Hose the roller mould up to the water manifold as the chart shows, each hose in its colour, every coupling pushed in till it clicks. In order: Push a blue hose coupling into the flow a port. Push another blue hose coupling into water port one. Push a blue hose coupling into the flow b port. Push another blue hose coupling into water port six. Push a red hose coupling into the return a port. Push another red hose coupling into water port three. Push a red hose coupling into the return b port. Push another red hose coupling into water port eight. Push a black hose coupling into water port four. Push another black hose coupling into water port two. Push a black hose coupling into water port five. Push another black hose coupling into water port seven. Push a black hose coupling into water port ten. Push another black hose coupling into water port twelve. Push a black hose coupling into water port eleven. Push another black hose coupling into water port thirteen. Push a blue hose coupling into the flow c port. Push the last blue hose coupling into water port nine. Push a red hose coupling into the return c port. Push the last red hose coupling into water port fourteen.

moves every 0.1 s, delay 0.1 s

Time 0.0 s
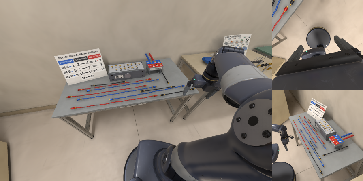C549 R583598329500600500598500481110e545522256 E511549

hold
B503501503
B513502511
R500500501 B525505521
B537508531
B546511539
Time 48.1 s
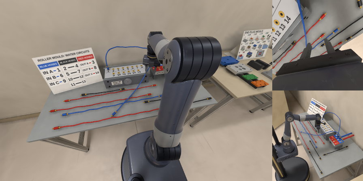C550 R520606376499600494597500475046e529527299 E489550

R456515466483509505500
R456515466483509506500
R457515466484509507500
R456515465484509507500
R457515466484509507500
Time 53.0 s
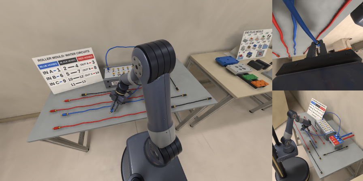C550 R459634324462578451579500439015e514528299 E489550

R502450510511491492500
R503450516512491492500
R504454524513491492500
R505457531513491492500
R507462538513491493500
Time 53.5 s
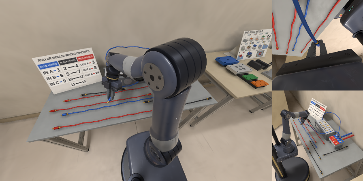C550 R460607333482592466588500453015e518525289 E489550

R508466543514491494500
R508470546515491494500
R508471547515491494500
R509471548515491494500
R509471548515491495500
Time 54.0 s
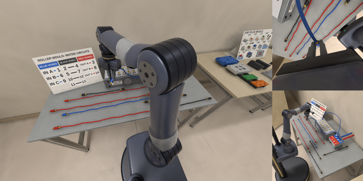C550 R464590357497599490595500469015e514527295 E489550

R508472548516490496500
R509474550516490497500
R510479552516491497500
R511486554517491497500
R511493555517490498500
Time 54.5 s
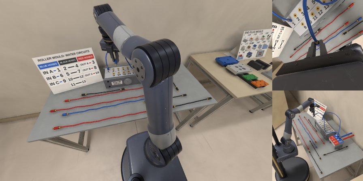C550 R469576384503598518599500486015e511531303 E489550

R511498555517490499500
R512505554517491500500
R512510554517491500500
R512513554516490500500
R512514553516490501500
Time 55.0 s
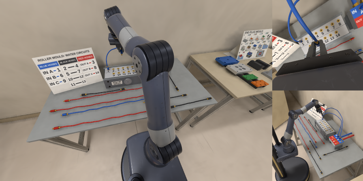C550 R475578414499588547600499503015e512535312 E489550

R514518549517491502500
R516524544516491503500
R519532527513492503500
R522539510511494502500
R522543493507497502500
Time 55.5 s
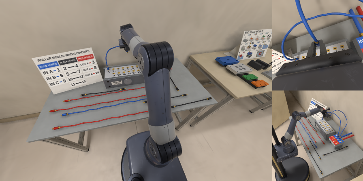C550 R483591436487573567598499519015e517536316 E489550

R519545483
R513540483
R509532488
R505522493
R502513497
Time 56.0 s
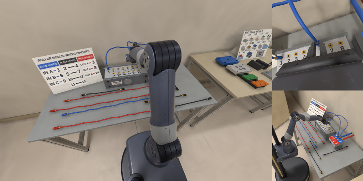C550 R491612430485570570598500521015e520535315 E489550

R501507498
hold
hold
hold
R500499500
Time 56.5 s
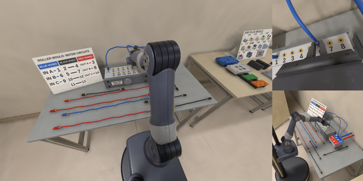C550 R491615430485570570598500520015e519536316 E489550

hold
hold
hold
R500502499
R500505499
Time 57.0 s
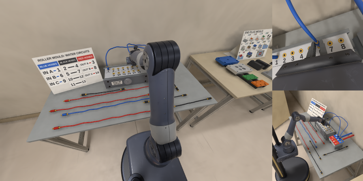C550 R491615430485570570598500520015e519536316 E489550

R500506499
R501505499
R501504499
R501504499
R501505499
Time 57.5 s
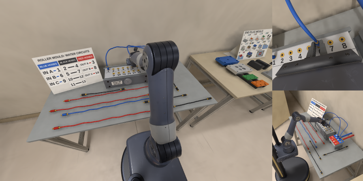C550 R490618430485570570598500520016e519537317 E489550

R500507499500499500500
hold
hold
hold
R500508499
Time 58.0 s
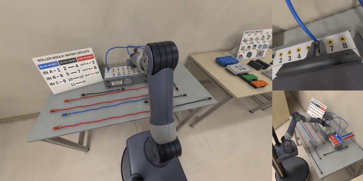C550 R490619430485569571598500521015e519537318 E489550

R500512499
R500515499
R500516500
R500516500
R500512499
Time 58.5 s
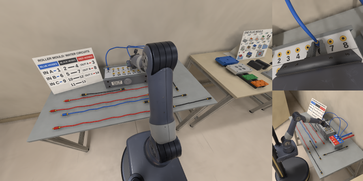C550 R490621430484568572598500521015e519537319 E489550

R500509499
R500507499
R500506499
hold
hold
R501503499
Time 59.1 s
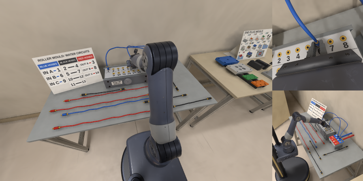C550 R490621430485568571598500521015e519537318 E489550

R501500499498500500510
hold
hold
hold
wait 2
R503492490
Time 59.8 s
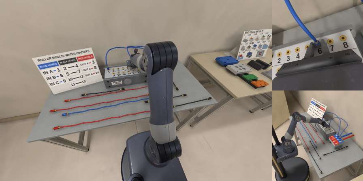C550 R491621430485570570598500521025e519537318 E489550

R505485479
R506477471498498499500
R507473468496496498500
R507475473492492497500
R505481480489488496521
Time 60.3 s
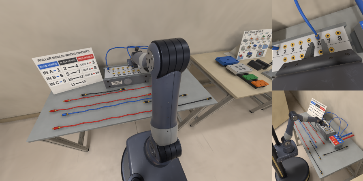C550 R493611417483573567597499525025e523529305 E489550

R504485484488485495500
R503485485488485495500
R503484486488486494500
R504484486488486493500
R505485485489485492500
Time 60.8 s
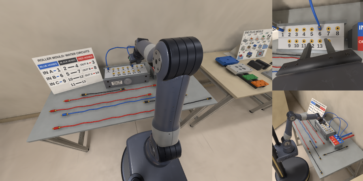C550 R495602409477587544586498550046e525529304 E489550

R506487484489485492500
R508490483490486491500
R510493483491486490500
R512497483491486490500
R514503485492486490500
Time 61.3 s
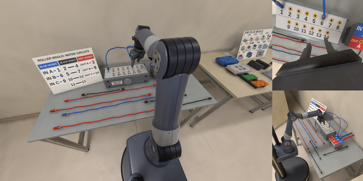C550 R499597400484596521569496572046e525530306 E489550

R515507486492485489500
R515510488493486489500
R514513490494486488500
R514514491494485488500
R513514492495486488500
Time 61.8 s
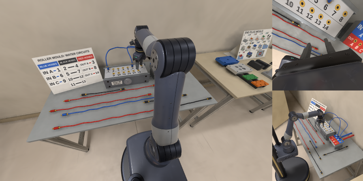C550 R507602394501600506545495589046e523531309 E489550

R513515492496486487500
R513515493497486487500
R513516493498485487500
R513515494498486487500
R512515494499486487500
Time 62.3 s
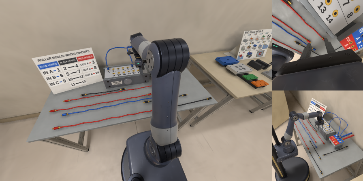C550 R513611390524597503518493598046e521532310 E489550

R511516494500486487500
R512516494501486487500
R511517494501485487500
R511517494502486487500
R510517494503486487500
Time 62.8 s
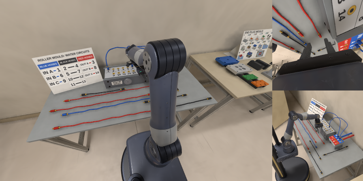C550 R520620387545588513489491599046e518531308 E489550

R510517495504485488500
R509518495504485488500
R508518496504486488500
R507518496504488490500
R506517496504491493500
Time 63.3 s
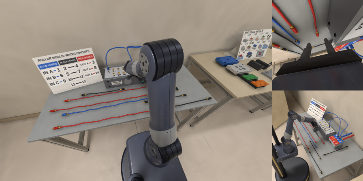C550 R524630385558575533461490592046e516532307 E489550

R505514497503495496500
R504511498
R503506499
R502503499500500500500
hold
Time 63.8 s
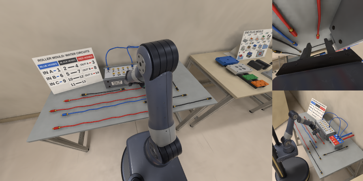C550 R526636384560570539455489589046e515533309 E489550

hold
hold
R508503504499498499492
R516507509497496499500
R524511515496495498500
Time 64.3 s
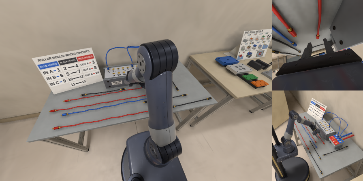C550 R530638386559570539452492587038e516533311 E489550

R527514518496494497500
R526519516496493497500
R521521512496494498500
R513519507
R506515503
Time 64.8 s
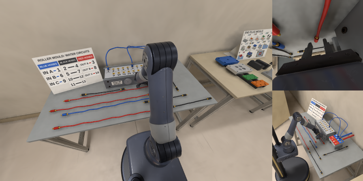C550 R541648394558571540444500583038e519539321 E489550

R503510500
R501505499
R500502499
hold
hold
R500501499500500500462
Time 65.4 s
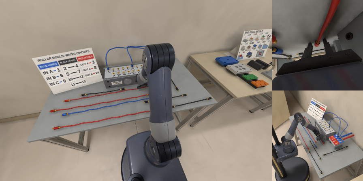C550 R542651394559570540444500583039e519540323 E489550

hold
hold
hold
hold
hold
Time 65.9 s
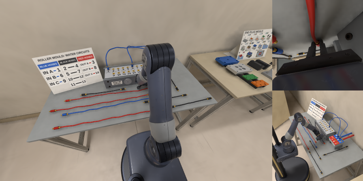C550 R542650394559570540444500583016e519540323 E489550

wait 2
R501490500499501501500
R501479500498502502500
R502473500497507505500
R502474499496511508500
R501476499495513510500
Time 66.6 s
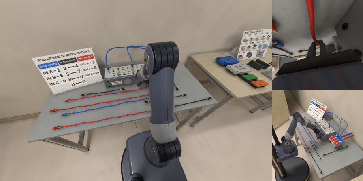C550 R542642394557575533450500587016e522536317 E489550

R501478499495515510500
R501479499496515511500
R502479498496515511500
R503478497497515511500
R503479497498514511500
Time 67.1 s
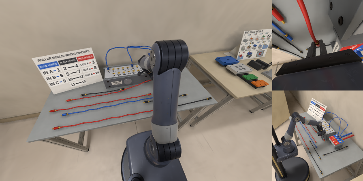C550 R542630393547587512475500597016e526534315 E489550

R504479496498515512500
R505480495498515512500
R506480495499515512500
R506481494500515512500
R507481492501515512500
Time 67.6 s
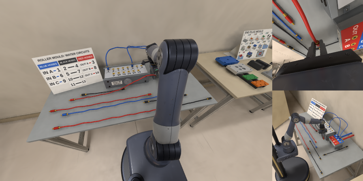C550 R545619391528596499503500600016e531533312 E489550

R509482491502514512500
R511483490502515511500
R511484489502515511500
R511485491503515511500
R512484493504514512500
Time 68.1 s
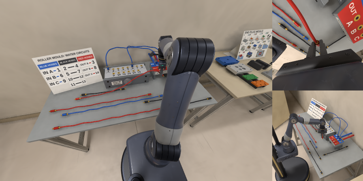C550 R549610387506600498530500595016e537530306 E489550

R513484496505514511500
R512484500505515510500
R510485506506515510500
R509486512507514510500
R507488516507515510500
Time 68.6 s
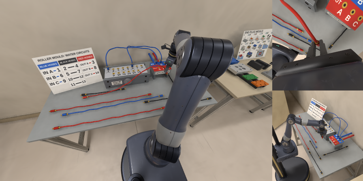C550 R555602387486599509555500583016e542528302 E489550

R505491518507515509500
R503493519508514509500
R501496519509514508500
R499498520509515508500
R498499520510515508500
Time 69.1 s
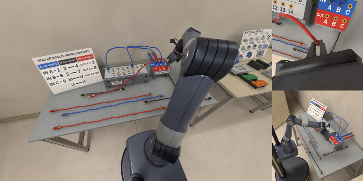C550 R557598398475593529576500565016e544529303 E489550

R498501520510515507500
R498501520510514506500
R496502520511515505500
R496503519511515505500
R496503519512514504500
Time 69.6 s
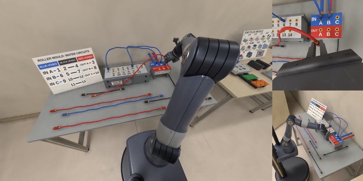C550 R556599409476582552591500541016e543528302 E489550

R495505521511514504500
R494511527509512503500
R493519533507508501500
R494525527504504501500
R496526517
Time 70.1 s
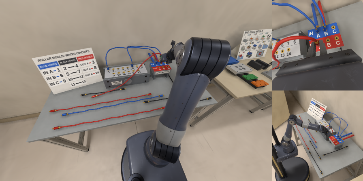C550 R553606424485571569598500522016e542532309 E489550

R499520507501500500500
R500513502
R500506499
R500503499
hold
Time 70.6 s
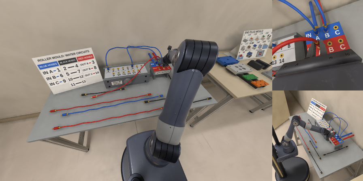C550 R552614427485570570598500522016e543534313 E489550

hold
hold
hold
hold
R499499499
hold
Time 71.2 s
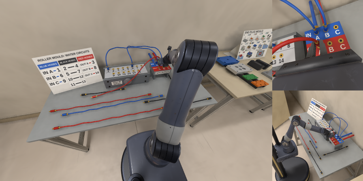C550 R552615427485570569598500522016e543534313 E489550

hold
hold
R499502499
R499505498
R499506498
R500504499
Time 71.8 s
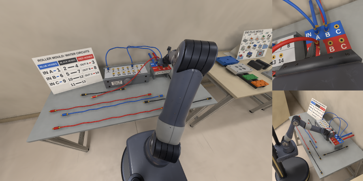C550 R551616427485570569598500522016e543534314 E489550

R500504500
R500504500
R500505499
R499506499
R499505499
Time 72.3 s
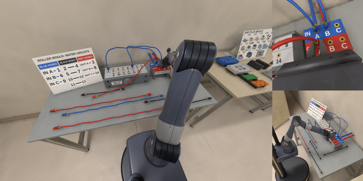C550 R552618427485570570598500521016e543535315 E489550

hold
hold
hold
R499507499
R499512499
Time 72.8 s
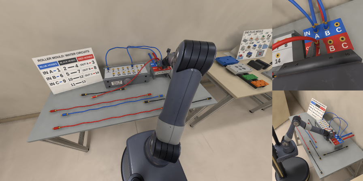C550 R552619427485570570598500521016e543535315 E489550

R499514499
R499516499
hold
hold
R499509499497500500500
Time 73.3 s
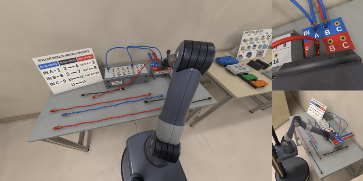C550 R552621427485569571598500521016e544535316 E489550

R499506499
hold
hold
R499503499
R500500499498500500510
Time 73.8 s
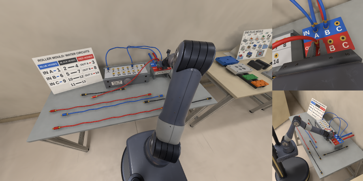C550 R552620427485569571598500521015e544535316 E489550

hold
hold
hold
hold
hold
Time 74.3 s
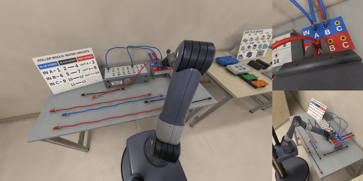C550 R552621427485570569598500521025e544535316 E489550

R502493490
R504485480
R506475470499501500500
R507470465497503499500
R508467464493507499500
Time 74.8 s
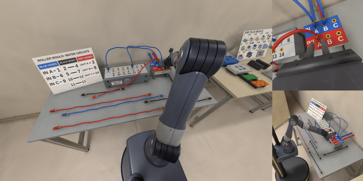C550 R554611415487572568598500519025e542529303 E489550

R507466465489511499521
R504466467487513499500
R498467467486514499500
R485476469486514499500
R472486472486514500500
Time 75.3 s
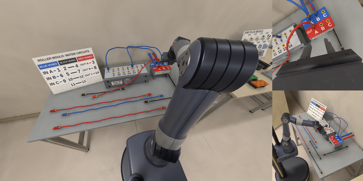C550 R553595397502586552600500496046e536523287 E489550

R463496478486514501500
R458503483487514502500
R455509487487513503500
R455511488487513504500
R456512489487514504500
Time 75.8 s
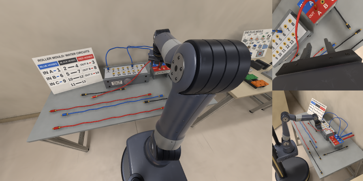C550 R531597388508596528596500471046e531524289 E489550

R456512489487514505500
R456511489488513506500
R456511489488513507500
R455512489488513507500
R457512489489513507500
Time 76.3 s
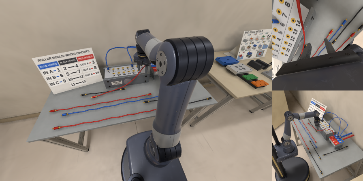C550 R507603382502600503585500447046e525527299 E489550

R457512488490513508500
R457511489490513509500
R457511489490513510500
R456511489490514510500
R456511488491514511500
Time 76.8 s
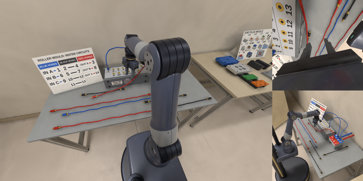C550 R483609376485598485569499427046e519531307 E489550

R457511489492513511500
R457511489492513511500
R456511488493513512500
R457512489494514512500
R457512489494514512500
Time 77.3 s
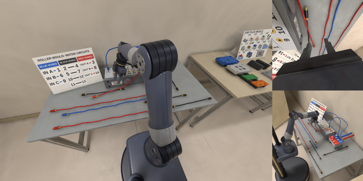C550 R459616370462590478549500413046e514534310 E489550

R457514489495514513500
R459517490496513513500
R462522490496513513500
R466526491497513513500
R475528493498511511500
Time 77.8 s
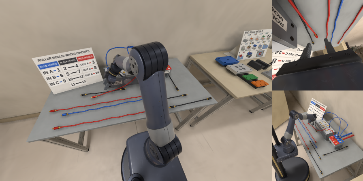C550 R436627364438576483526499403046e508536312 E489550

R485527496499508508500
R492521498500505505500
R497512499
R500505499
R500502499
